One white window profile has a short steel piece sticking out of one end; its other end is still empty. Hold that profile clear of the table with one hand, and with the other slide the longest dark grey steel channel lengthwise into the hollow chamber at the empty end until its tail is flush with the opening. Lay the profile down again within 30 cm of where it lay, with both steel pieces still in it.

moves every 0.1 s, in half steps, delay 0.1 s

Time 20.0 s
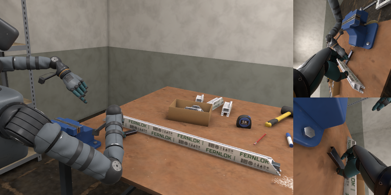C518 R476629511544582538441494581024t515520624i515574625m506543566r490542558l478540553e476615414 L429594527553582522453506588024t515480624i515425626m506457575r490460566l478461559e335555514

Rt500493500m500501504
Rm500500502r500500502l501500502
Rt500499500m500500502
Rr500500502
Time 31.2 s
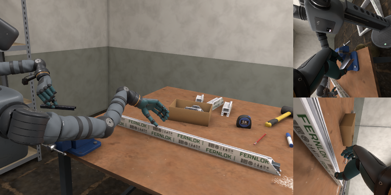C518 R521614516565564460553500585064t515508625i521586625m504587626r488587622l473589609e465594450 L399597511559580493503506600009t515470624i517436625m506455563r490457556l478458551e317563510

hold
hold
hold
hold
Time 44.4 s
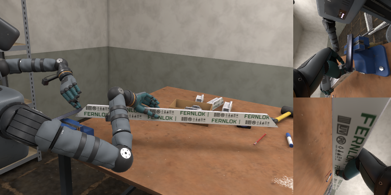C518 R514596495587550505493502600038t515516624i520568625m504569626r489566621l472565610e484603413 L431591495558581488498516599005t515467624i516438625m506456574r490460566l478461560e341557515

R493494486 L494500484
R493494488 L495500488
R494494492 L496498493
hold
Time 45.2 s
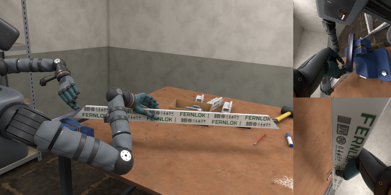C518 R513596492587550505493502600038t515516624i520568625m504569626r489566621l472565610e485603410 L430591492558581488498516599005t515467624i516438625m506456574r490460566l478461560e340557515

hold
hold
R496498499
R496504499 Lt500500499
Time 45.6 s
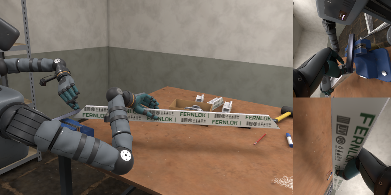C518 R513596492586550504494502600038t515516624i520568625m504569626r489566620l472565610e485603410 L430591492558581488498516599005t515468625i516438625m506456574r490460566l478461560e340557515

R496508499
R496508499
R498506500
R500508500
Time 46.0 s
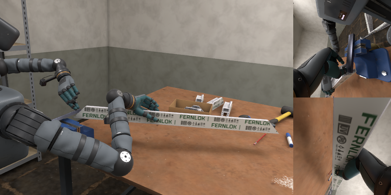C518 R513598492586551505494502600038t517516624i520568625m504569626r489565620l472565610e485604410 L430591492558581488498516599006t515468624i516438625m506456574r490460566l478461560e340557515

R504510501t498544485r500493497
R505510503 L496496499
R507506504 L497472497500498500500
R509506506t497544484i499474490m501485493r499502502 L495448495500494502500
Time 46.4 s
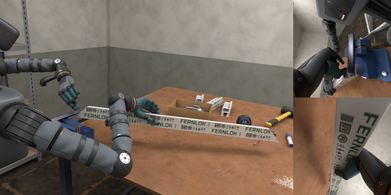C518 R515602492586552504494502600038t519516625i521569625m504568625r489559618l472565610e484604409 L430591492558581488498516599005t515468624i516438625m506456574r490460566l478461560e340557515

R514504508 L489462487499484506500
R522500512 L483488477499472510500
R531490523r500499500 L482502475499466510500
R535480534500498494500 L482504475499464510500
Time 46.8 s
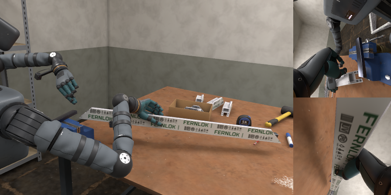C518 R519603495585552504494502600037t519516625i519569625m505568625r488561620l472565610e484605410 L429584489555583494486516598005t515468624i516438625m506456574r490460566l478461560e337552513

R517476546500496492500t496544484r500498500 L482506475499464512500
R494476554500494492500 L482506473499466512500
R483476560500494494500 L482506473499466512500e482458475
R479478557500494494500t495544484r500498500 L482506475499464512500e487452470
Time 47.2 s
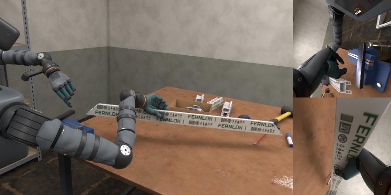C518 R524600504586551505492502600037t518516625i519569625m505568625r488559620l472565610e483602419 L425585484547588508459514590005t515468624i516438625m506456574r490460566l478461560e330545509

R481480549500494492500 L484506475499464512500e492450469
R483482541500496492500 L484506473497466512500e497448464
R486484531t495544484r500502501 L486504476498470510500e502450461
R488488524500498494500 L489504479500474508500e506454462
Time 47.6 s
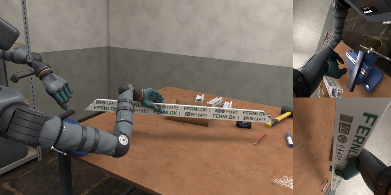C518 R520597516586550508489503599038t517516624i519569625m505569625r488558620l472565610e480599429 L422587479535592518435510575005t515468624i516438625m506456574r490460566l478461560e327534501

R493490513t495544484r500503501 L490504483500478508500
L491502487500484506500
R498496500500498494500 L494500492500492502500
Rr500501500 L497500497500496500500
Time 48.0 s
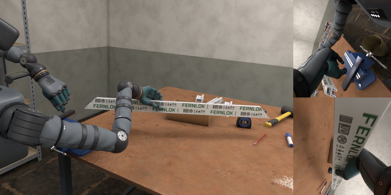C518 R519596519587549509488503599038t516516624i519569625m505569625r488559620l472565610e479598432 L420588476526594523423506563005t515468624i516438625m506456574r490460566l478461560e327525493

hold
Rr500499500
R497494497501500494500
hold
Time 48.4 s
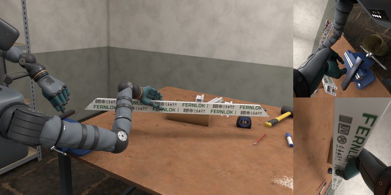C518 R519596520587549509487503599038t516516624i519569625m505569625r488559620l472565610e479598432 L420588476526594524422506562005t515468624i516438625m506456574r490460566l478461560e328524492

Rt495543484r500501500 Lt500504500i500496500
L496502501498494501500t500510500i500490500
L493506504495484503500t500512500i499488500
L493508504493478504500
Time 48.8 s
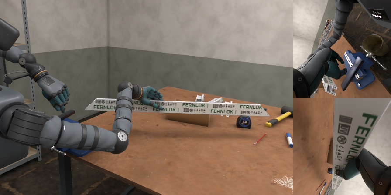C518 R519596519587549510488503599038t515516624i519569625m505569625r488559620l472565610e479598432 L420588476525594523421506561011t515471624i516435625m506456574r490460566l478461560e328523492

Ri501475491r500498500 L492510506491476504500
L492510506491474504500
L490508506493476504500
Rr500501500 L493508504495480505500
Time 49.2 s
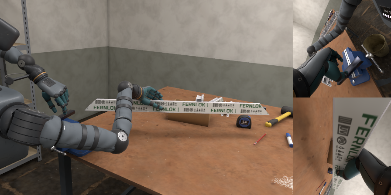C518 R519596519587549510488503599038t514516624i520569625m505570625r488559621l472565610e479598432 L418591478518596521411507545024t515480624i515426625m506456574r490460566l478461560e328519486

L495506505495484503500
L495504503498490501500
Rt498543485r500499500
hold
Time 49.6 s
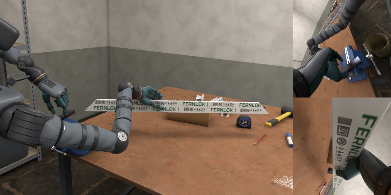C518 R519596519587549510488503599038t513517624i520569625m505570626r488560621l472565610e479598432 L417592479513597519406506533024t515480624i515426625m506456574r490460566l478461560e330516482

hold
L497500497
Rt500543485m499483493r500501500 L497504497
L496508499
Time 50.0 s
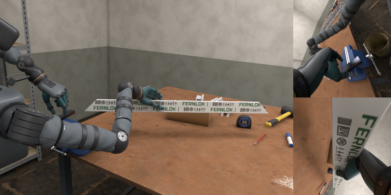C518 R519596519587549510487503599038t513517624i520569625m505570626r488560621l472565610e479598432 L417592479513597519406506533024t515480624i515426625m506456574r490460566l478461560e330516481

L496510499
Rr500499500 L497508497
L499508498
L498508500
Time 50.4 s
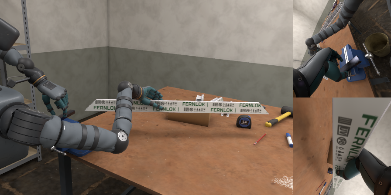C518 R519596519587549510487503599038t514517624i520569625m504570626r488560621l472565610e479598432 L417594479513597519406506533024t515480624i515426625m506456574r490460566l478461560e331515481

Rr500501500 L496508499
L496508499
L496506499
Rr500499500 L498506500
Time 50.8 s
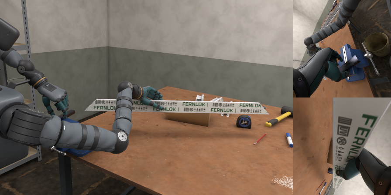C518 R519596519587549510487503599038t514517624i520569625m504570625r488560621l472565610e479598432 L417596479513597519406506533024t515480624i515426625m506456574r490460566l478461560e333515481

L499506498
L497506497
Rt500543485r500501500 L496504499
L496506499
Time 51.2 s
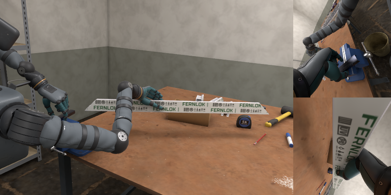C518 R519596519587549510487503599038t514517624i520569625m504570625r488560621l472565610e479598432 L417597479513597519406506533024t515480624i515426625m506456574r490460566l478461560e334514481

L496508499
Rr500499500 L496500499
Lt501501501
hold
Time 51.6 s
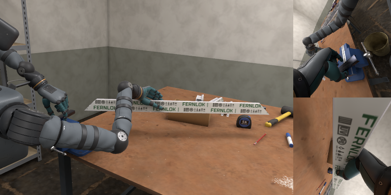C518 R519596519587549510488503599038t514517624i520569625m504570625r488560621l472565610e479598432 L417598479512597520406505533024t514480624i515426625m506456574r490460566l478461560e334514481

Rr500502500 L496500499
hold
hold
Rr501497499 Lt500496500i500503500
L496500501t500490500i500509500
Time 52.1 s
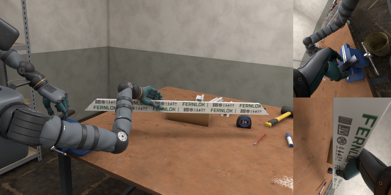C518 R519596519587549510487503599038t514517624i520569625m504570625r488561620l472565610e479598432 L417597479512597519406505533024t515480625i515426625m506456574r490460566l478461560e334514481

Lt500488500i500511500
Lt500492500
L496500499500500498500t501488497i501510497m500500499r500500499l501500499
Lt503473490i504525490m500500497r500500497l501499498
